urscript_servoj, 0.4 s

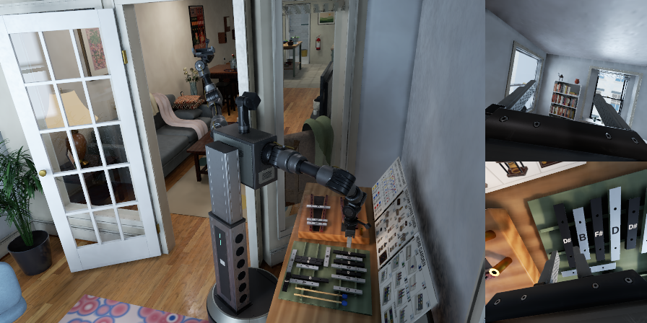R joints 66 97 -107 111 -49 -11 -23, 238 -597 88, 0 1 -100, -84 -54 0, 28. L joints 125 50 -5 55 -58 81 140, 174 490 1028, -63 -71 33, -75 66 -3, 110. Torso joints 803. Base. Camera -1086 -1409 1241, 57 71 -40, 76 -64 -6
servoj([1.1501, 1.6919, -1.8752, 1.9361, -0.8556, -0.1858, -0.4045]) # right
rq_move(190) # right
servoj([2.1890, 0.8812, -0.0907, 0.9522, -1.0153, 1.4095, 2.4457]) # left
rq_move(0) # left
set_torso([0.803])
set_base([0.000, 0.000, 0.0000])

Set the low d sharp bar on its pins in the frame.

servoj([1.0879, 1.6357, -1.9336, 1.8623, -0.7269, -0.1851, -0.4336]) # right
servoj([2.1897, 0.8806, -0.0868, 0.9534, -1.0175, 1.4069, 2.4461]) # left
set_base([0.000, 0.000, 0.0003])
